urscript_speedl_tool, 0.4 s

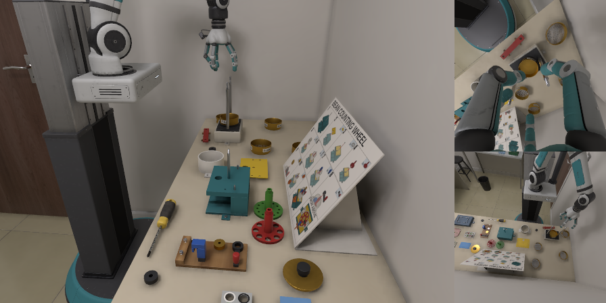R -35 216 1293, 0 100 0, 100 0 -6, 111, tips 0 -27 147, 39 -13 147, 48 66 147, -48 66 147, -39 -13 147. Base. Camera 525, 0 44 90, 100 1 0

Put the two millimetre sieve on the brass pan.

speedl(in_tool([0.219, -0.046, 0.037, -0.01, 0.01, -0.17]), a=5)
rq_move(77)
set_thumb([0.000, 0.000, 0.000])
set_index([0.000, 0.000, 0.000])
set_middle([0.000, 0.000, 0.000])
set_ring([0.000, 0.000, 0.000])
set_little([0.000, 0.000, 0.000])
set_base([0.000, 0.000, 0.000])
